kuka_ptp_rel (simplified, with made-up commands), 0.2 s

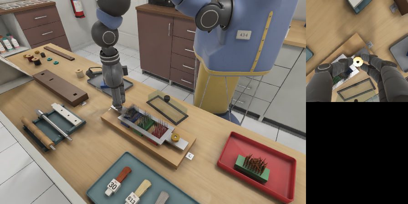R joints -6 124 -6 115 -63 25 -71, 548 -641 80, 0 1 -100, -98 -21 0, 18, tips 0 -21 176, 15 19 178, -15 20 178. Torso joints 496. Base. Camera 1036 -486 512, -75 -3 -66, -3 100 -1

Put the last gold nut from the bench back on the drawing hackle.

PTP_REL {A1 -0.31, A2 -0.27, A3 -0.03, A4 0.17, A5 0.23, A6 -0.48, A7 0.18}
GRIP(3.3)
